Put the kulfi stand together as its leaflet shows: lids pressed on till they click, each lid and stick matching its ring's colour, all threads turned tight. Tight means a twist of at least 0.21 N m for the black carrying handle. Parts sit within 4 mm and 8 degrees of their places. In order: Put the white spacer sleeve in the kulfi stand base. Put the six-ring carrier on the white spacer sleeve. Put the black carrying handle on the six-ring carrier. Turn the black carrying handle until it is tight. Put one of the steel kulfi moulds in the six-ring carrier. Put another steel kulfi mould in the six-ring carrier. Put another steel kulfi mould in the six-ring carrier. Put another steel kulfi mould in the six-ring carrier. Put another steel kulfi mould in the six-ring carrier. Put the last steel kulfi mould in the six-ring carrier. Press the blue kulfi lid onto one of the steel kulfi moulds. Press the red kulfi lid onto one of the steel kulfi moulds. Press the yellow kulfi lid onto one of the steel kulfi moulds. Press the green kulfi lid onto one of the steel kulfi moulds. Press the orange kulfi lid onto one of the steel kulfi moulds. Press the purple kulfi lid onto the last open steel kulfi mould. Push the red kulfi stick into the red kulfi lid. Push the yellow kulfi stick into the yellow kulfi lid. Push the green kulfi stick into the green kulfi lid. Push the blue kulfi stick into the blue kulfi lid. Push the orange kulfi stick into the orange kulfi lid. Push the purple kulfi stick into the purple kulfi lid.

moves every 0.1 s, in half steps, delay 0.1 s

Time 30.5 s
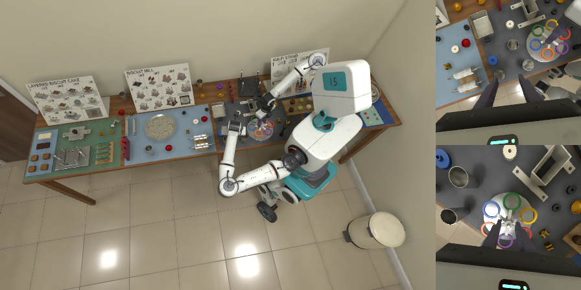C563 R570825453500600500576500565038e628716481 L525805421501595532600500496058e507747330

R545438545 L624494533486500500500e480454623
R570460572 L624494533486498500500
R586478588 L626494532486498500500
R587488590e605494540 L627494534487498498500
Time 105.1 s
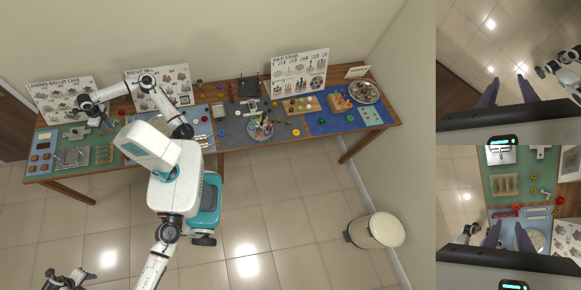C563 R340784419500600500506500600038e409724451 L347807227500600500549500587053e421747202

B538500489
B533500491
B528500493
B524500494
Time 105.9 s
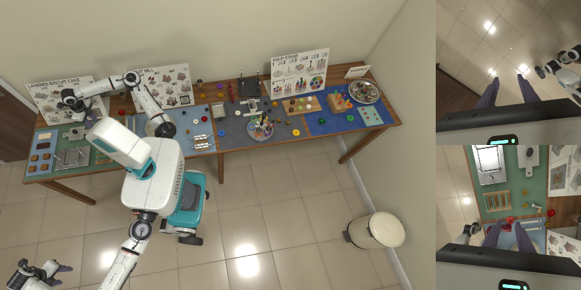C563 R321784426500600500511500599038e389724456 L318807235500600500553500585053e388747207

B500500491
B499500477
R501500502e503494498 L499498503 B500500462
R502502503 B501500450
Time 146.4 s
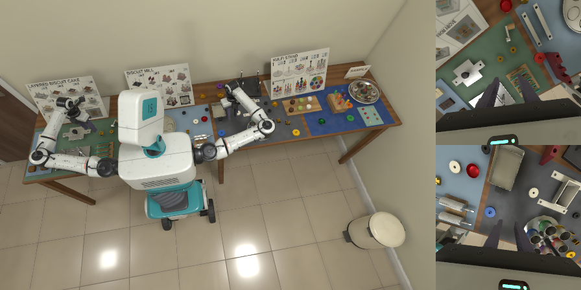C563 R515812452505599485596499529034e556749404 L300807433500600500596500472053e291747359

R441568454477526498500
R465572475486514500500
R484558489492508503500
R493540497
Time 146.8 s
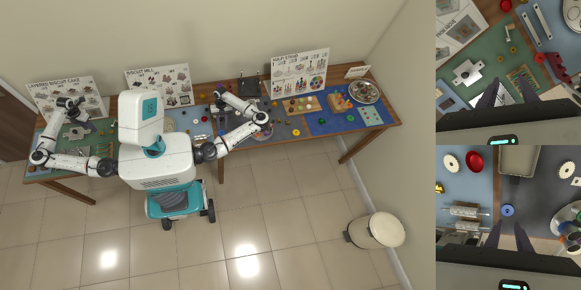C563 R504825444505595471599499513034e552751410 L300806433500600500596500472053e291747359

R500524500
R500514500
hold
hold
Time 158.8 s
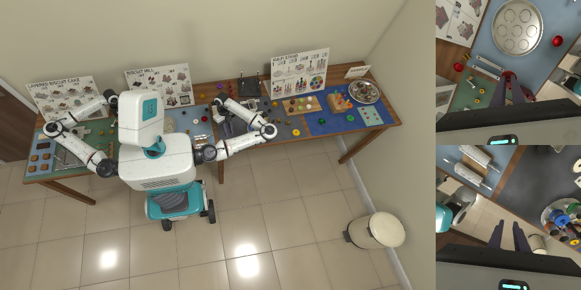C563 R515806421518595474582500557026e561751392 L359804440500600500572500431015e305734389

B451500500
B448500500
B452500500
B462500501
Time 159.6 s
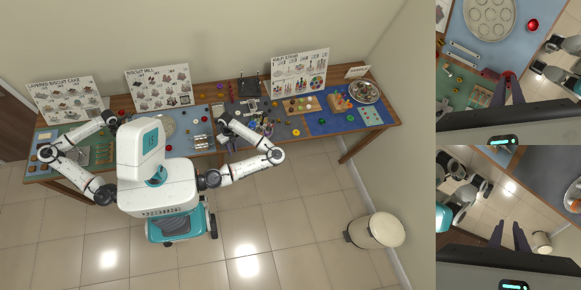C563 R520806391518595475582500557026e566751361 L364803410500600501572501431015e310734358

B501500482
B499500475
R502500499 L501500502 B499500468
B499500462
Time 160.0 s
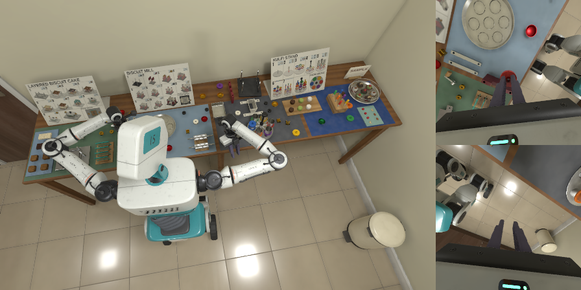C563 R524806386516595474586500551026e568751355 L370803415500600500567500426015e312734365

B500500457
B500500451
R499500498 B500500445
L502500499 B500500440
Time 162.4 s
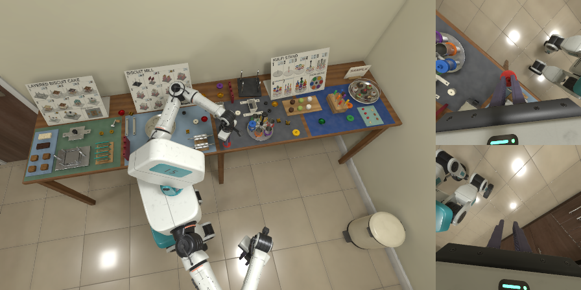C563 R527806248479595477573500432026e510751199 L513803404500600500448500415015e447734447

L498500501 B500500453
B500500458
B500500464
B500500471
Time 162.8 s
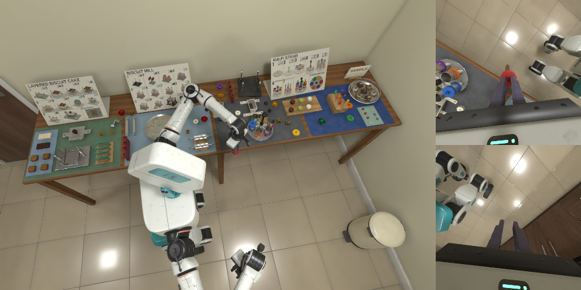C563 R517806236476595481563500422026e492751189 L524803393500600500436500423015e466734443

B500500478
B500500485
R501500502 L498500501 B500500492
B501500498
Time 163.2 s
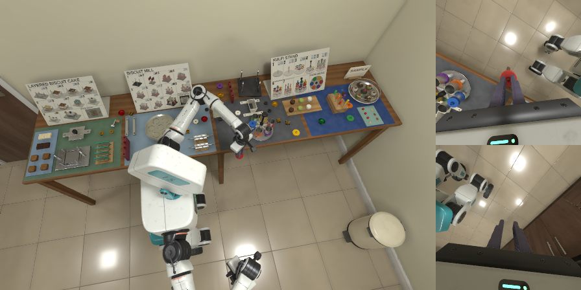C563 R512806231475595482558500418026e482751185 L529803387500600500432500427015e476734441

B506500502
B514500505
L503502501 B523500508
B531500511
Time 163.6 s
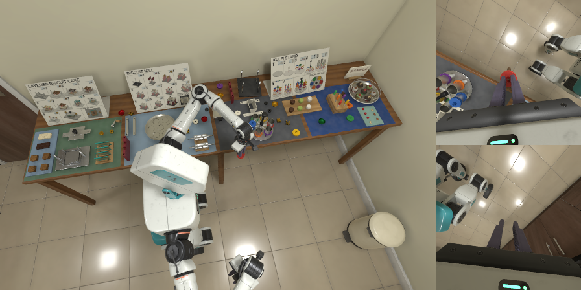C563 R516806233475595482559500419026e486751186 L532803389501600500432500426015e478734442

B538500514
B545501517
B551501519
B556501521
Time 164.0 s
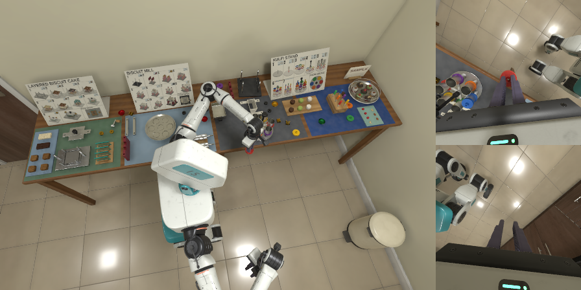C563 R538806240476595481562500422026e508751191 L546803396501600500436500423015e488734446

R503500501 B560501523
B564502525
B567502525
L499502503 B569502526
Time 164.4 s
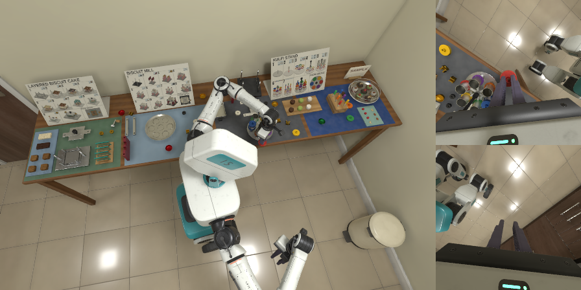C563 R574806255478595479569500427026e552751205 L570803412501600500442500418015e510734458

B569501526
B569501526
B568502526
B566502525
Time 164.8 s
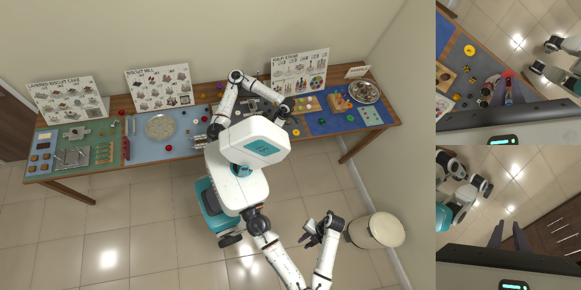C563 R605806271479595477574500432026e581751217 L589803427500600500448500414015e523735467

B562501523
B558501522
L499498498 B553501521
B548501518
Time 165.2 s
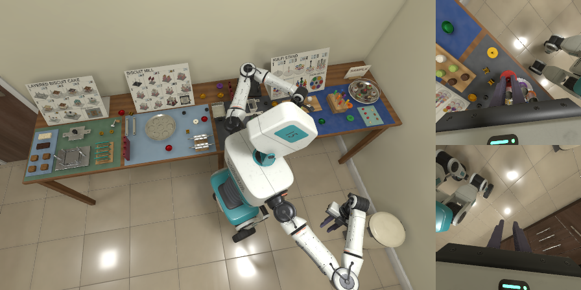C563 R637806291481595475579500438026e622751238 L609803445500600500455500411015e542735481

B541501515
L501498497 B534500513
B527500510
B519500507
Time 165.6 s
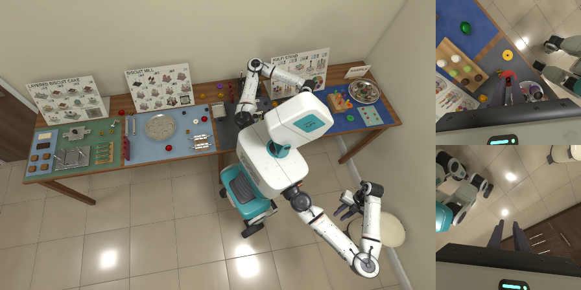C563 R652806301482595475581500441026e638751247 L618803454500600500459500409015e550734487

B510500504
hold
B501500500
R499500498 B502500501
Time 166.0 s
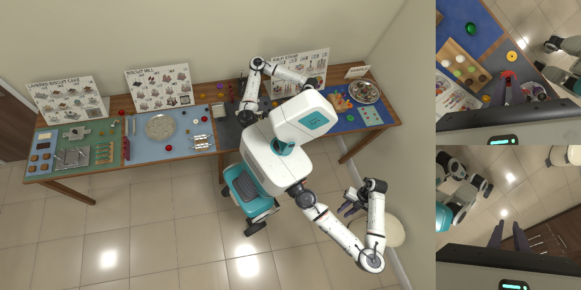C563 R656806304482595475582500442026e644751250 L620803456500600500460500409015e553734489

B503500501
B504500501
B505500502
B505500502
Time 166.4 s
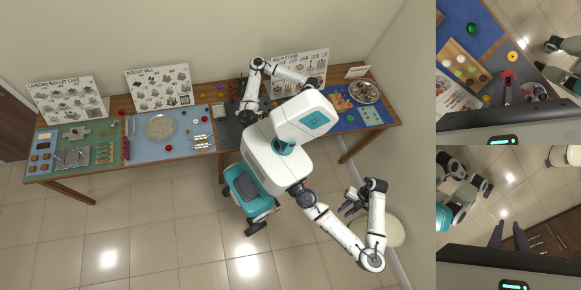C563 R658806305482595475582500443026e646751251 L621803457501600500460500408015e553734490

B506500502
B507500503
B507500503
B508500503
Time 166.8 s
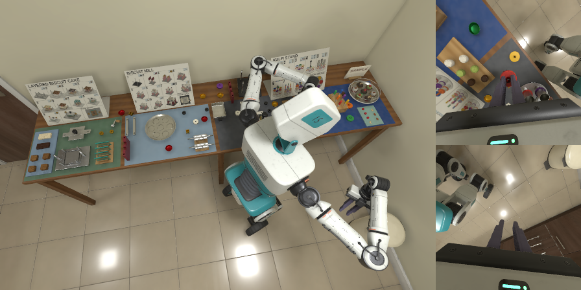C563 R660806307483595474582500443026e648751253 L623803459501600500461500408015e555734491

B509500503
B509500503
B509500504
B510500504
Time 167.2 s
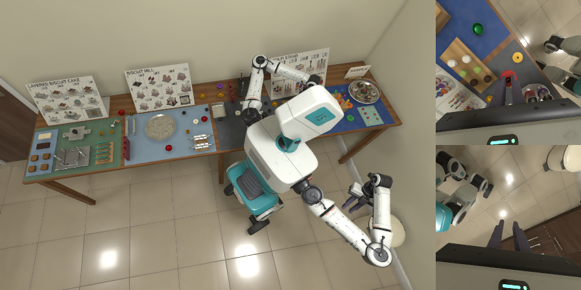C563 R664806310483595474583500444026e652751256 L625803461500600500461500408015e557734493

B510500504
B511500504
B511500504
B511500504
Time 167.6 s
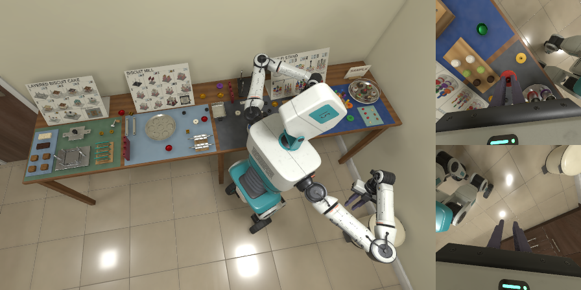C563 R669806313483595474583500445026e658751259 L628803464501600500463500407015e559734495

B510500504
B510500504
B510500504
B510500504
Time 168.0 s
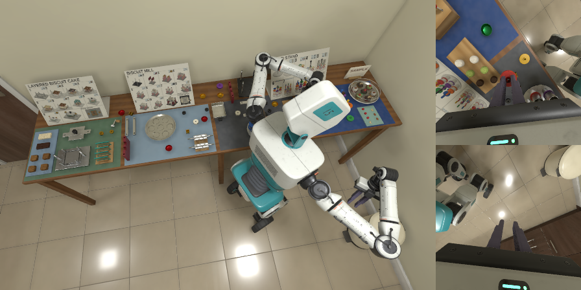C563 R673806317483595474584500446026e663751263 L631803468501600500464500407015e561734497

B510500503
B509500503
B509500503
B508500503
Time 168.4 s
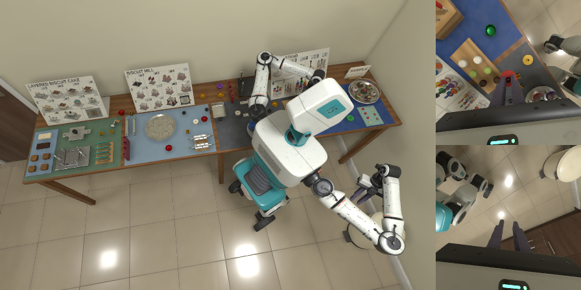C563 R677806320484595474585500447026e668751266 L633803470500600500465500406015e563734500

B507500503
B507500503
B506500502
B505500502
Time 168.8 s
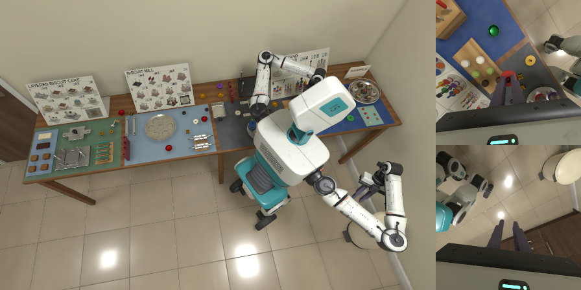C563 R680806323484595474585500448026e671751268 L635803473501600500466500406015e565734501

B504500502
B504500501
B503500501
hold
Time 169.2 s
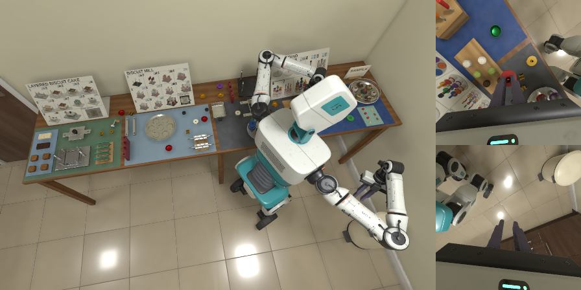C563 R682806324484595473585500448026e674751270 L636803474500600500466500406015e566734502

hold
hold
hold
hold
hold
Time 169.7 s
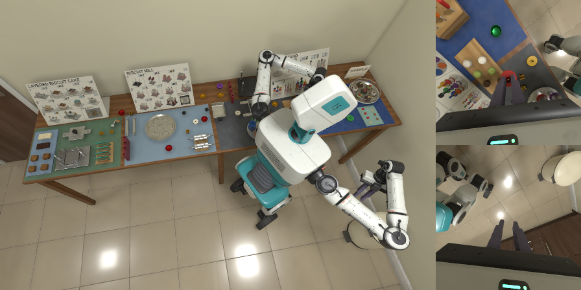C563 R682806324484595473585500448026e674751270 L636803474500600500466500406015e566734502

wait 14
B500500503
B500500511
B499500522
L498500501 B499500533
B498500542
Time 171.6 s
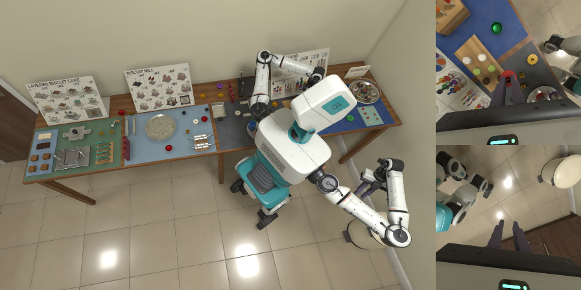C563 R684806328485595473587500451026e677751274 L633803476500600500469500405015e562734502

R501500502 B498500550
L498500501 B498500557
B498500564
R499500503 B498500570
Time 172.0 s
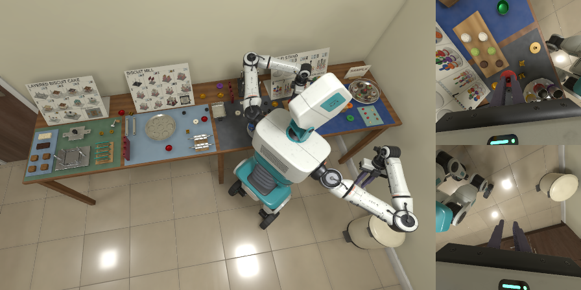C563 R689806347490595471594500467026e694751295 L612803483501600500486500401015e534735495

B497500574
B497500577
B497499578
B497499578
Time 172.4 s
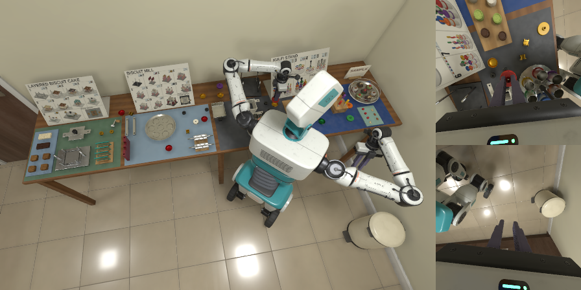C563 R691806369496595469599500486026e705751316 L588803487501600500507500400015e513735485

B498500576
B498500574
B498500570
B498500564
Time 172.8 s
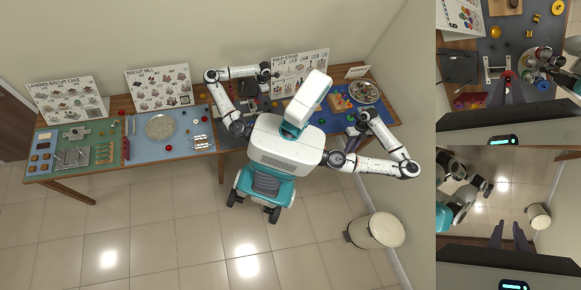C563 R686806398504595469599500513026e714751354 L557803485501600500532500405015e482735461

B498500557
R502500499 B498500549
B498500541
B499500532
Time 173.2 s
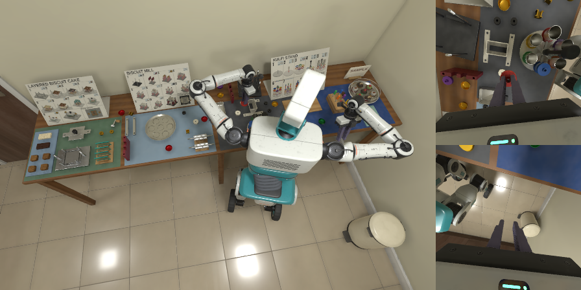C563 R680806413509595470596500528026e715751371 L539803480501600500546500411015e471735448

L503500501 B499500522
R500500500 B500500511
R501500497
hold
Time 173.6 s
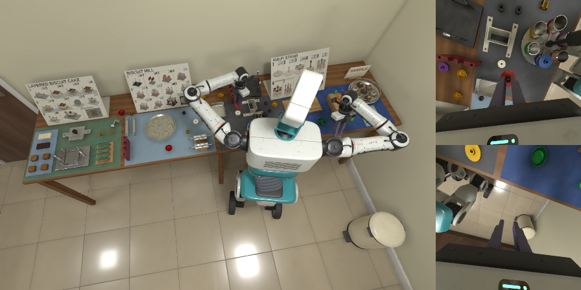C563 R677806420511595471594500535026e714751380 L531803477501600500553500415015e465735440

hold
hold
L512500504500504500500
L528500506500508500500
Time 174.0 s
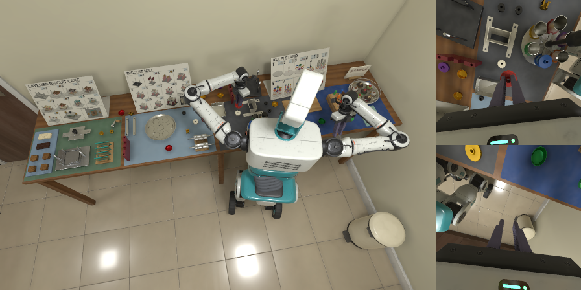C563 R677806420511595471594500535026e714751380 L531803477500600500552500415015e466734441

L552500508500512500500
L574500508500518500500
L593500506500526500500
L609502498502530499500
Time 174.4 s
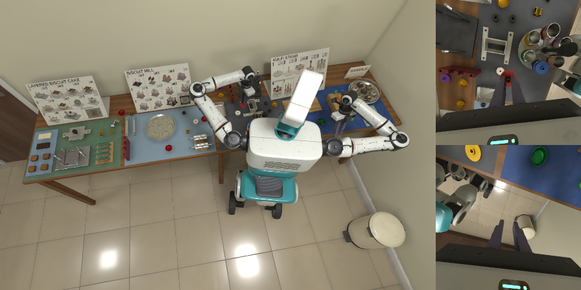C563 R677806420511595471594500535026e714751380 L544803479500600500542500409015e479733449

L614502483502532499500e591486540
L612500468500534500500
L603500450500532500500
L594502439501530497500
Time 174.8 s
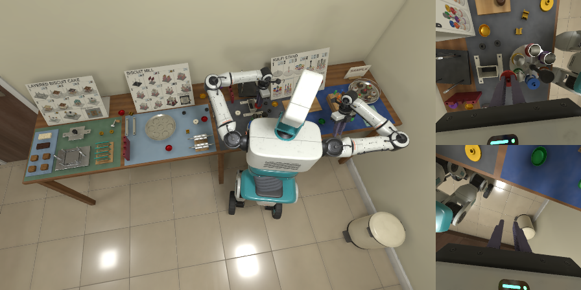C563 R677806420511595471594500535026e714751380 L566803475499600500521500402015e494731456

L577504438501526497500
L557510443499520498500
L533518465499512498500
L511524488
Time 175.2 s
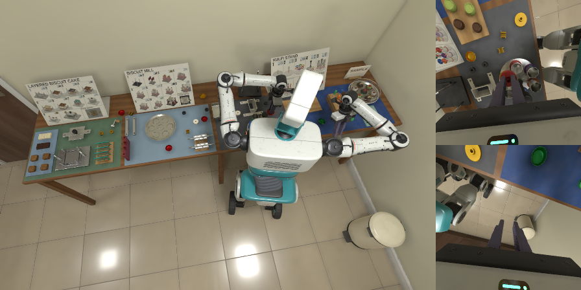C563 R677806420511595471594500535026e714751380 L583805462500600501501501400015e509730459

L502520499
L500512500
L500506500
hold
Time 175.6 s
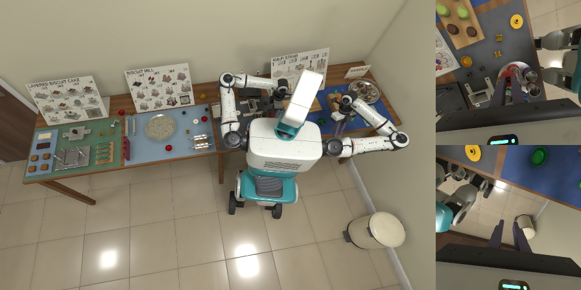C563 R677806420511595471594500535026e714751380 L585809460500600500499500400015e510732459

hold
hold
L500500500
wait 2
L500508488
L501514476
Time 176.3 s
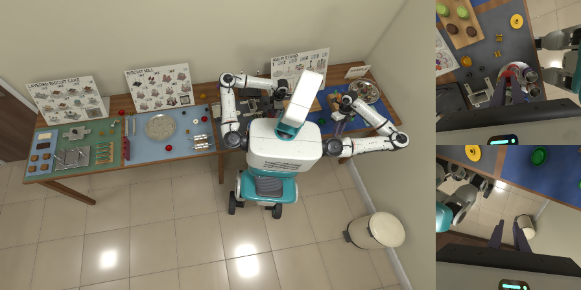C563 R677806420511595471594500535026e714751380 L585810459500600500500500400015e510732460

L501522476498502501500
L501528483
L499530491e504506502
L500526496
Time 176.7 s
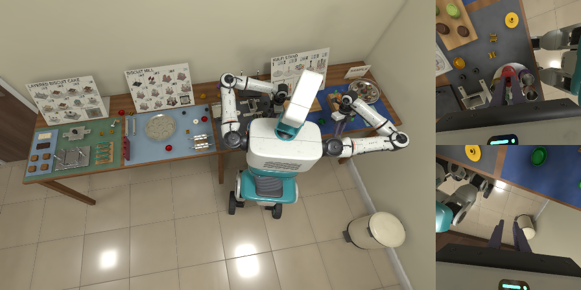C563 R677806420511595471594500535026e714751380 L585815455500600499499499400015e511734460

L500522500
L500520500
L500516500
L500516500
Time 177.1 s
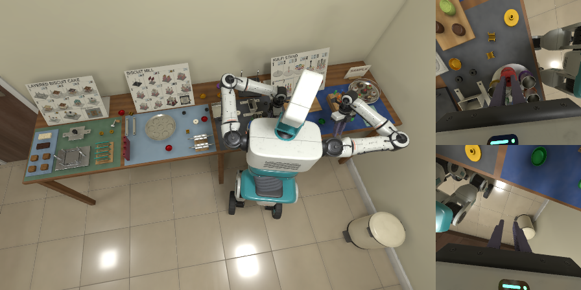C563 R677806420511595471594500535026e714751380 L585819455500600499499499400015e512736461

L500520500
L500526500
L500524500500500500500
L497524499
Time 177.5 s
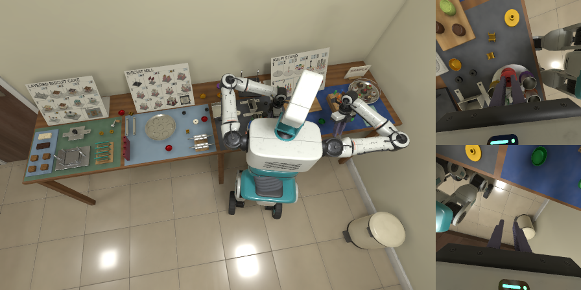C563 R677806420511595471594500535026e714751380 L585820455500600500499500400015e512736461

hold
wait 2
L499510498
R499500503500498500508 L499500498498500501511
R488502507501494502500 L499498498
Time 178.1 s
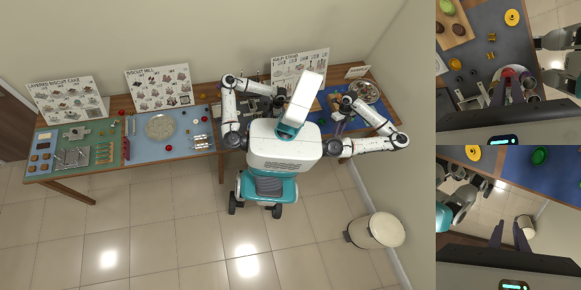C563 R677806420511595471594500535026e714751380 L585820455500600500499500400015e512736461

R473504514504488502500 L500496500
R455508526509476504500 L498484501
R433512537513466506500 L495472508500498500500
R412516548515456509500 L482470532500492500500
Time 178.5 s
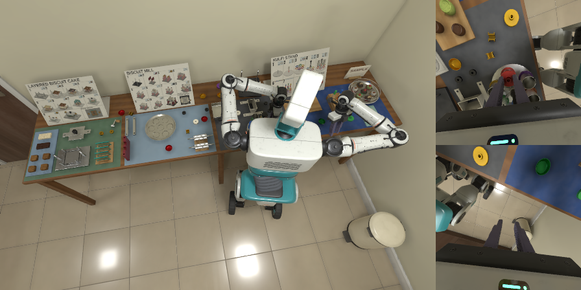C563 R670807425513597477588500547034e713748388 L585818455500600500499500400026e511735460

R397518557516448514500 L467476561500486500500
R389520560515444517500e464478590 L441484579500480500500
R388524558513444518500e463480584 L418490584500474500500
R401538550512452519500 L404490576500472500500
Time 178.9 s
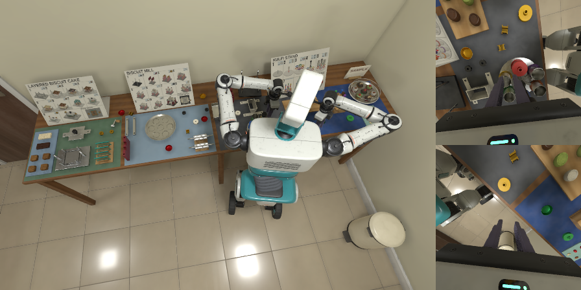C563 R650811435510599491567500574034e708744404 L578813467500600500509500400026e504734459

R421554540510462515500 L396492567500470500500
R446566527507474512500 L391492559501470502500
R468568517504484507500 L385490550501470502500e423498463
R486556508 L382490545501470502500e424498458
